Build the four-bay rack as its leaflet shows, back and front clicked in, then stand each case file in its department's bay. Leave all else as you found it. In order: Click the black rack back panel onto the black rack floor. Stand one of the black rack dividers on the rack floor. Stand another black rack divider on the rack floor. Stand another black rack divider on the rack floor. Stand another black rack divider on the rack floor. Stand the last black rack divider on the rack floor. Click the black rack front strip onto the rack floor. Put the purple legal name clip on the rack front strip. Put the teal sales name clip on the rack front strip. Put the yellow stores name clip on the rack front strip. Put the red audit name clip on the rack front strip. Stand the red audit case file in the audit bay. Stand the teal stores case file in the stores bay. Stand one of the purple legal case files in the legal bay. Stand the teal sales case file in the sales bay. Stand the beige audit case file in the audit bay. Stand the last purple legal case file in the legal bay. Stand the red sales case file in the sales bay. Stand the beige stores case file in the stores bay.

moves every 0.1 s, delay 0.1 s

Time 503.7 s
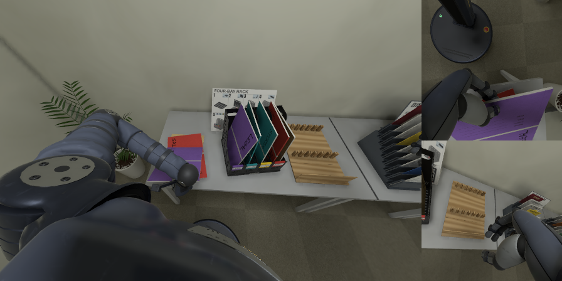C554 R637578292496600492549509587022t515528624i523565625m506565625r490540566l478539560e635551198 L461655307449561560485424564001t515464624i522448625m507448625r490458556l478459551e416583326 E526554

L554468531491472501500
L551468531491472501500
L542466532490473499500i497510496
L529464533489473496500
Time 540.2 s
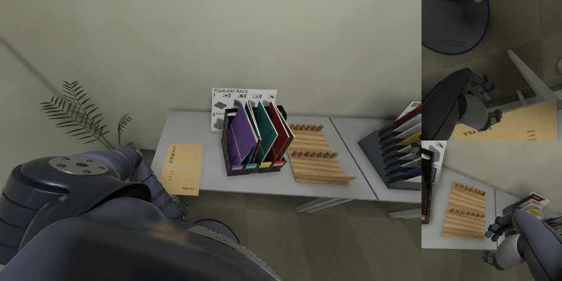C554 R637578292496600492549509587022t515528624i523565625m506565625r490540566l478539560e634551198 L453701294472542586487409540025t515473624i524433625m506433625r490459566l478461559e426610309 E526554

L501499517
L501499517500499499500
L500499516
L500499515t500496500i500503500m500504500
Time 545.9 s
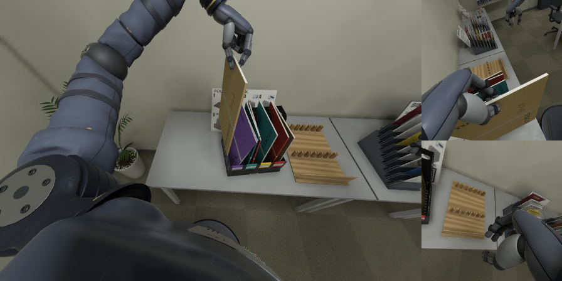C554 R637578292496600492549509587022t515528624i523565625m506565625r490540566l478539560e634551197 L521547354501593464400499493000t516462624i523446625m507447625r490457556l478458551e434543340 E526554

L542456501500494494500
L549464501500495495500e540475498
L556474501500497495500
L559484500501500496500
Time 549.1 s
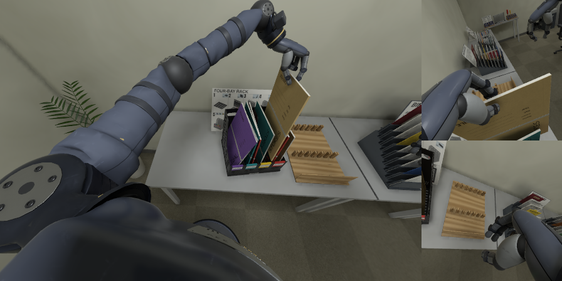C554 R637578292496600492549509587022t515528624i523565625m506565625r490540566l478539560e634551197 L572570362517591462402517496000t515461623i525445625m509446625r490457556l478458551e477550338 E526554

L499520512
L500519510
L500522506t503477490m501511494
L500524502m502509495
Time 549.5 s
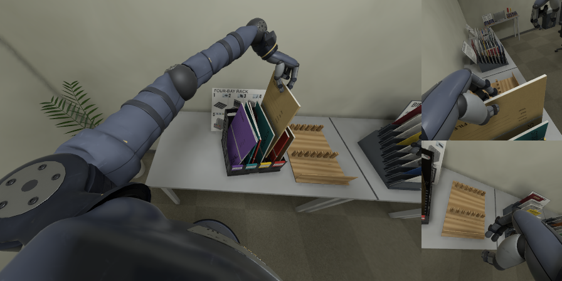C554 R637578292496600492549509587022t515528624i523565625m506565625r490540566l478539560e634551197 L571580367517591462402517496000t514461624i524445625m503447625r490457556l478458551e480554337 E526554

L501525500
L501524500m500512493
L501522498e499510499
L501520497e498508500
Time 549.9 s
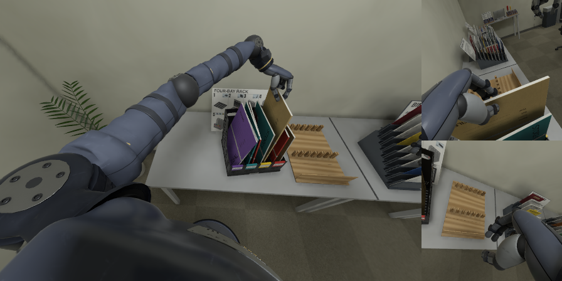C554 R637578292496600492549509587022t515528624i523565625m506565625r490540566l478539560e634551197 L572591367517591462402517496000t514461623i525445625m505446626r490457556l478458551e481560336 E526554

L500515497
hold
hold
hold
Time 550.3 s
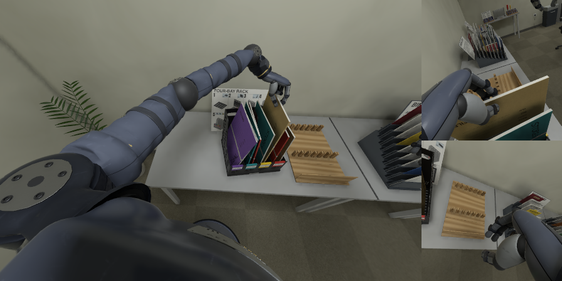C554 R637578292496600492549509587022t515528624i523565625m506565625r490540566l478539560e634551197 L572597366517591462402517496000t514461623i525445625m505446625r490457556l478458551e480563336 E526554

hold
hold
hold
L499498500
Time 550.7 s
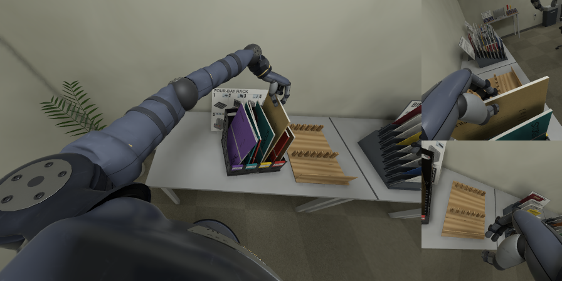C554 R637578292496600492549509587022t515528624i523565625m506565625r490540566l478539560e634551198 L572597366517591463402517496000t514461623i525445625m505446625r490457556l478458551e480563336 E526554

Lt503478490i497509496
hold
hold
L499511500499499499500
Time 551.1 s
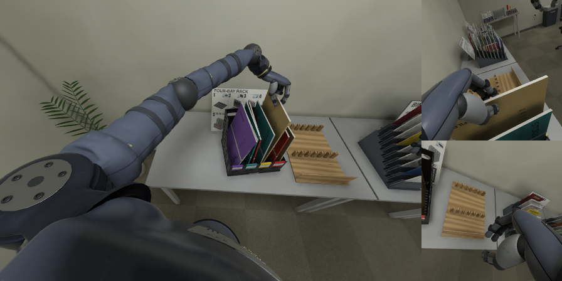C554 R637578292496600492549509587022t515528624i523565625m506565625r490540566l478539560e634551198 L572596366517591463402517496000t514461623i524445625m505446625r490457556l478458551e480563336 E526554

L499522500499497499500t503478491i498511496
L500528500499497499500
L500526500
L500522499
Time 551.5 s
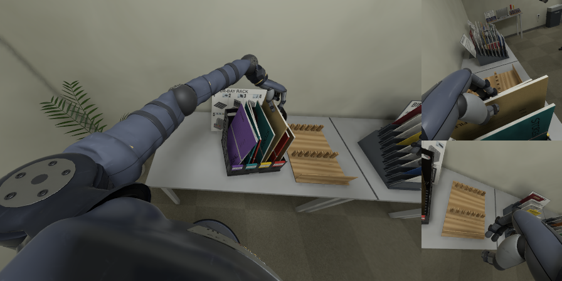C554 R637578292496600492549509587022t515528624i523565625m506565625r490540566l478539560e634551197 L572606366520590462402518493000t514461624i524445625m505446625r490457556l478458551e479568335 E526554

L501516498
L501512499
L500511500500499500500
L500511500
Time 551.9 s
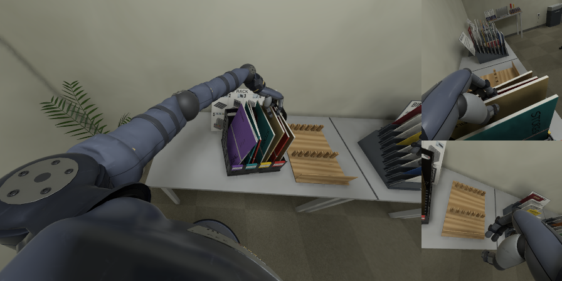C554 R637578292496600492549509587022t515528624i523565625m506565625r490540566l478539560e634551198 L573613366520590462402518493000t514461624i524445625m505446625r490457556l478458551e480572334 E526554

L500511500
L500512500
L500513499t502483493i498508497m501510495
L500509499t501494498i499503499m500503499
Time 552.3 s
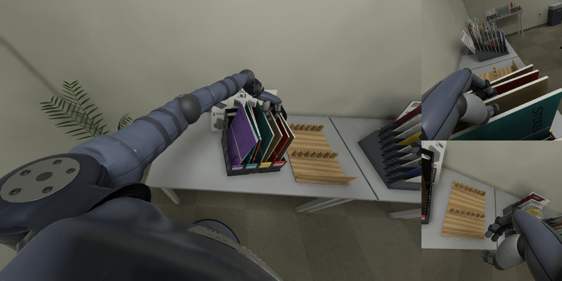C554 R637578292496600492549509587022t515528624i523565625m506565625r490540566l478539560e634551197 L573619366520590462402519492000t514461624i524445625m505446625r490457556l478458551e482574332 E526554

Lt500501500i500499500m500499500
Lt500502500i500498500m499498500
Lt500503500i500497500m499497500
Lt500504500i500496500m499496500
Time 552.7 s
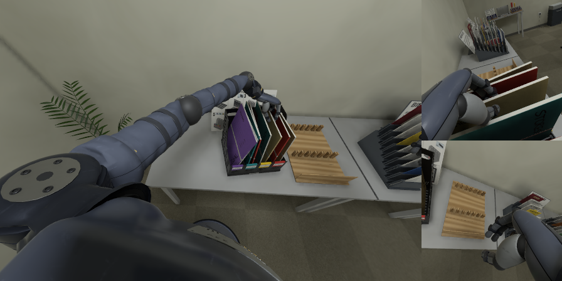C554 R637577292496600492549509587022t515528624i523565625m506565625r490540566l478539560e634551198 L573620366520590462402519492005t514463624i524443626m505444626r490457556l478458551e482574332 E526554

Lt500505501i500496500m500494500r500500503l500500503
Lt500505501m501496500r500501504l500501503
Lt501505501m502498500r500502507l501502506
Lr500501505l500501504
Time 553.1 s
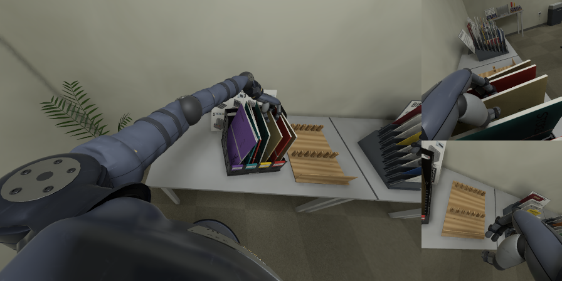C554 R637578292496600492549509587022t515528624i523565625m506565625r490540566l478539560e634551198 L573620366520590462402518492014t514468624i524439626m505439626r490458559l478459554e482575332 E526554

Lt501503500r500500505l500500503
Lr500500504l500500502
Lr500500505
Lt500501500r500501505
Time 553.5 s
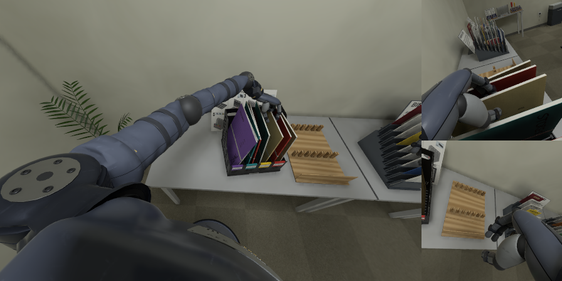C554 R637578292496600492549509587022t515528624i523565625m506565625r490540566l478539560e634551198 L573620366520590462402519492016t515469624i524438626m506439626r490459564l478460558e482575332 E526554

Li499502499m500500499r500501505l500500501
L499499500
L499489500
L499477500t500506500i500496499m500495500l501501501
L496470498t500513500i500486500m500486500r500500498e485488509
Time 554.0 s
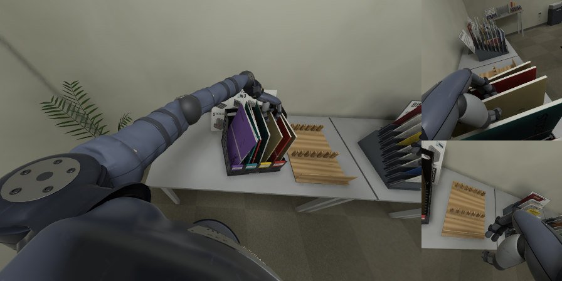C554 R637578292496600492549509587022t515528624i523565625m506565625r490540566l478539560e634551198 L573618366520590462402518492016t515470624i523439625m506439625r490460570l478460559e481574332 E526554

L491470493t500520500i500478500m500479500r500500497
L481476485i500481501m500482500r500499497
L470483476r500500498
L462487470r500500499
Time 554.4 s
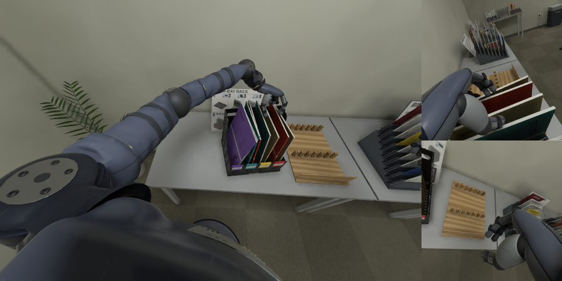C554 R637578292496600492549509587022t515528624i523565625m506565625r490540566l478539560e634551198 L569606363520591462402518492053t515487625i523420625m506420625r490460567l479461560e470571337 E526554

L459488467e442502503
L459489465e445498500
L460488465
L460489466
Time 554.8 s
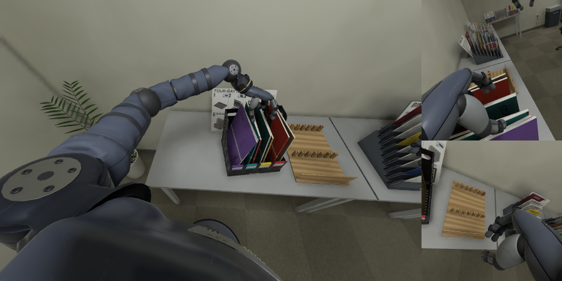C554 R637578292496600492549509587022t515528624i523565625m506565625r490540566l478539560e635551197 L552601349520591463402519492060t515491624i523416626m506416625r490460566l479461560e445572338 E526554

L461489468
L467491473
L475493480
L487496489
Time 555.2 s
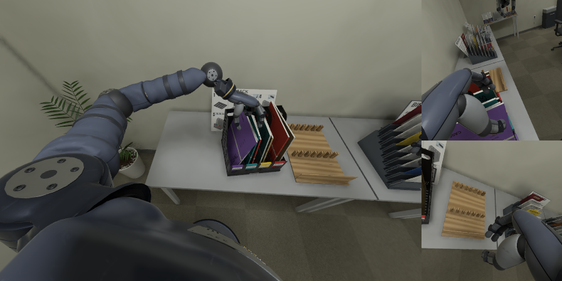C554 R637577292496600492549509587022t515528624i523565625m506565625r490540566l478539560e634551198 L535596335520591463402519492060t515491624i523416626m506416625r490460566l479461560e426571335 E526554

hold
hold
hold
hold
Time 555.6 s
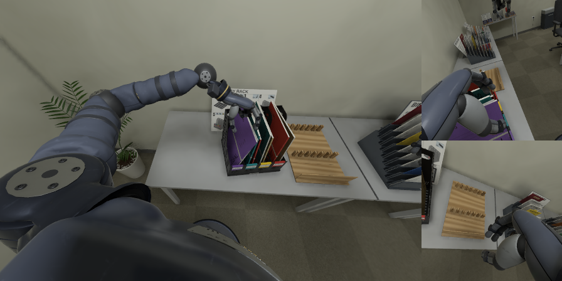C554 R637578292496600492549509587022t515528624i523565625m506565625r490540566l478539560e634551198 L532595332520590462402519492060t515491624i523416626m506416625r490460566l479461560e422571333 E526554

hold
L504506493505500500500t500494500i500504500m500505500
L510512486510500501500
L516518479515500502500t500494500
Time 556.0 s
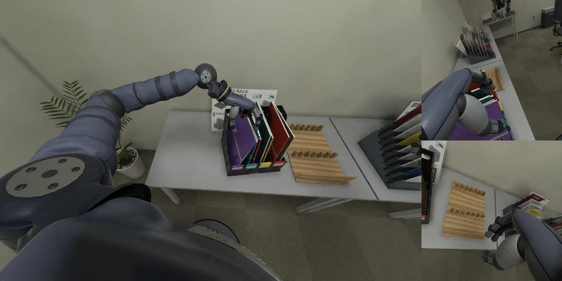C554 R637577292496600492549509587022t515528624i523565625m506565625r490540566l478539560e635551198 L533596331520591465402519493059t515490624i523416626m506416625r490460566l479461560e423571333 E526554

L518521475518501502500t500496500i500505500m500505500e514500505
L519522474519501502500t500496500i500505500m500505500e519502506
L519522474519500501500t500496500i500505500
L518524475519500501500t500496500i500506500m500505500
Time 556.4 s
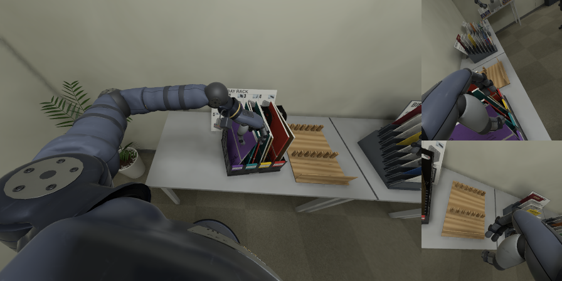C554 R637578292496600492549509587022t515528624i523565625m506565625r490540566l478539560e634551198 L540606322517598488401517498046t515484624i523422626m506423625r490460566l479461560e429571336 E526554

L516525478519500501500t500496500i500506500m500504500
L514526484520500502500t500496500i500506500m500504500
L511527489520500502500t500496500i500506500m500504500
L507529495520500501500t500496500i500506500m500504500
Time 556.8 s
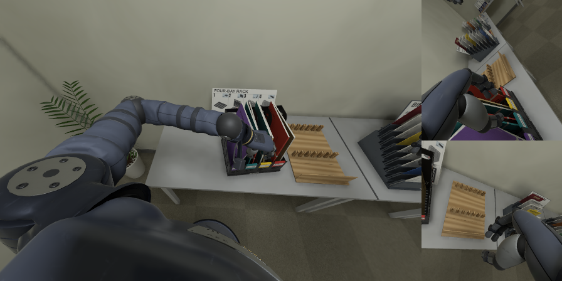C554 R637577292496600492549509587022t515528624i523565625m506565625r490540566l478539560e634551198 L547617314515598516401514503035t515479624i523429626m506428625r490460566l479461560e441579335 E526554

L504531500520501501500t500496500i500506500m500504500
L502532503519500502500t500496500i500506500m500504500
L502532504519500502500t500495500i500506500m500504500
L502533504519500502500t500495500i500506499m500504500e509519489
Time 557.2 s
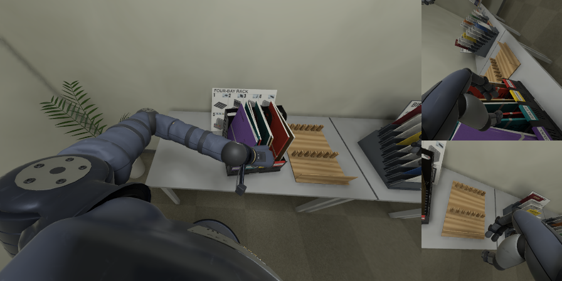C554 R637577292496600492549509587022t515528624i523565625m506565625r490540566l478539560e634551198 L549630314513589544401511507025t515475624i523436626m506433625r490460566l479461560e447589331 E526554

L501533504520500502500t500495500i500507499m500504500e509518488
L502533504520501501500t500495500i500506500m500504500e508519487
L502533505519501501500t500495500m500504500
L501532505519500502500t500495500i500505500m500505500
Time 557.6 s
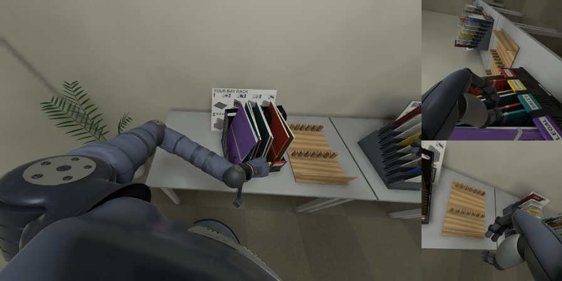C554 R637578292496600492549509587022t515528624i523565625m506565625r490540566l478539560e634551198 L550644317511573568401506510013t515469625i523444625m506438625r490460566l479461560e451598326 E526554

L501531505518500502500t499495500i500505500m500505500
L500526508514501501500t499495500m500505500
L500521512509501500500t500495500m500505500e504505496
L499515516505500500500t500495500m500505500
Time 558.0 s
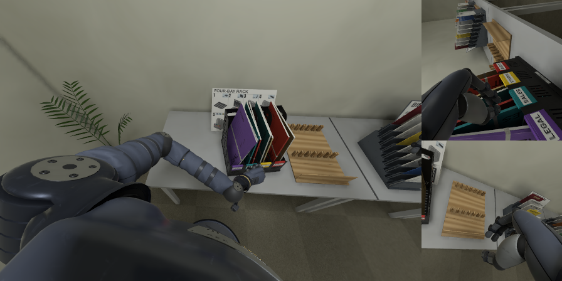C554 R637578292496600492549509587022t515528624i523565625m506565625r490540566l478539560e634551198 L550656320510553584401501511002t515463625i524449626m506444625r490460566l479461560e454605320 E526554

L498510517t500498500m500501500
L498505512t501492497i499504498m500503498r500500499l500500499
Lt502483493i498508496m499507496r500500497l500500497
Lt503475488i497512494m499511494
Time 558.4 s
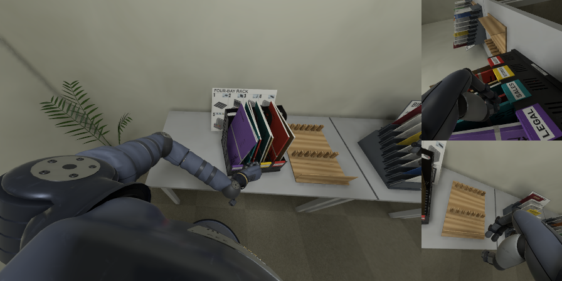C554 R637577292496600492549509587022t515528624i523565625m506565625r490540566l478539560e634551197 L550661326510549586401500511000t515459625i524450626m506448625r490460566l479461560e454605320 E526554

Lt502484494i498508497m500507497r500500497l501499497
L500500501t501494498i498503499m500502500r500500497l501499497
L502500505t500501500i498500500m500499501r500500497
L504499508r500500497l500500498
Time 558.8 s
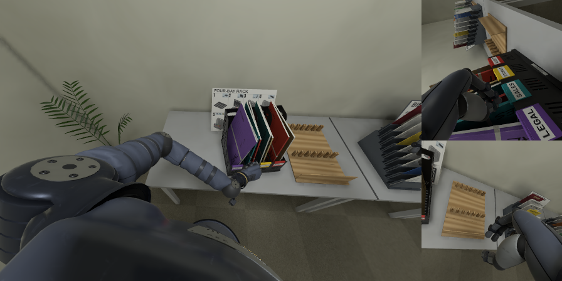C554 R637577292496600492549509587022t515528624i523565625m506565625r490540566l478539560e634551198 L550661327510549586401500511000t515456623i525450625m506449624r490460563l479460556e454605320 E526554

L503499507499500500500i500501499m500499500r500499498l500499498
L501500506l500499499
L499500505r499498500l500500501
L498500506
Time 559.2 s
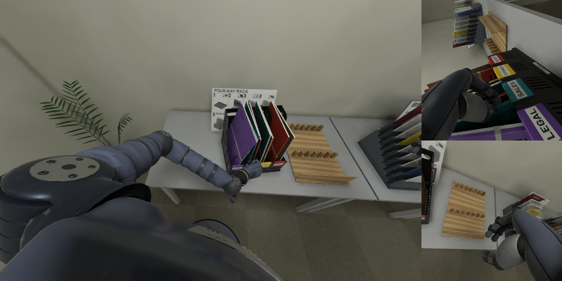C554 R637577292496600492549509587022t515528624i523565625m506565625r490540566l478539560e634551198 L551661329510550586401500511000t515458623i524449625m506449624r491460560l479459553e455604321 E526554

L499500508i499502500
Lm500500501
L499500503t501497500m500500501
L499500497
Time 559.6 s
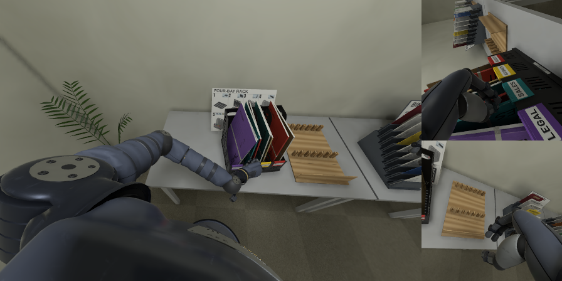C554 R637577292496600492549509587022t515528624i523565625m506565625r490540566l478539560e634551198 L551661330510551586401500512000t515458623i524449626m506449624r490458560l479460555e454604322 E526554

L500500490
L503500485e508503496
L511500488
L520499493
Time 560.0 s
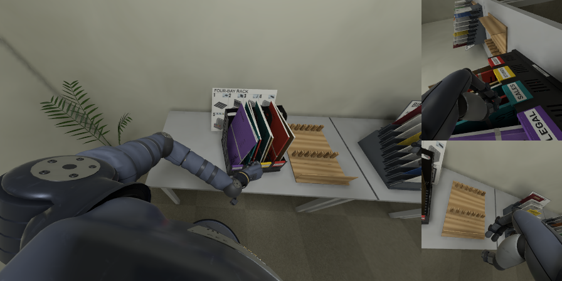C554 R637577292496600492549509587022t515528624i523565625m506565625r490540566l478539560e634551197 L552661326510550586401500511000t515457624i524449626m506448625r490458560l479460555e456605320 E526554

L526499498i499503499
L527500502
L522500506
L515499508500500500500
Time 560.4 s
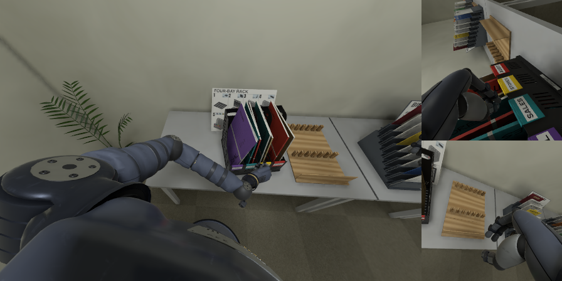C554 R637578292496600492549509587022t515528624i523565625m506565625r490540566l478539560e634551198 L562661325509550586401500511000t515457624i524449626m506448625r490458560l479460555e465606317 E526554

L507499510
L501499511
L499500510
L499500508
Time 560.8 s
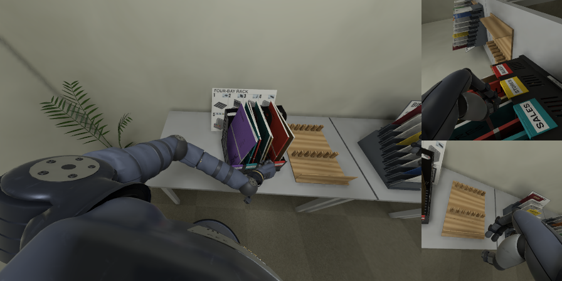C554 R637578292496600492549509587022t515528624i523565625m506565625r490540566l478539560e634551198 L566661329509550586401500511000t515457624i524449626m506448625r490458560l479460555e468605317 E526554

L499500505e501496504
L499500505
L499500507
L498500507
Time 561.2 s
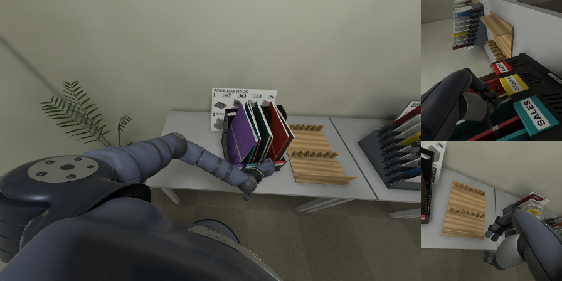C554 R637578292496600492549509587022t515528624i523565625m506565625r490540566l478539560e634551198 L566661331510550586401500511000t515457624i524449626m506448625r490458560l479460555e468604319 E526554

L498500505
L499500502
L500500495t501498499i500502499
L500500489
